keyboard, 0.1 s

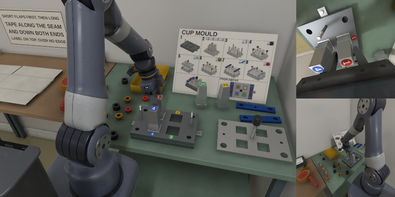R 9 576 731, 24 97 -7, 27 1 96, 46. Base. Camera 681, -3 61 80, 100 5 0

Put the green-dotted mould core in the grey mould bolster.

> d2 r12
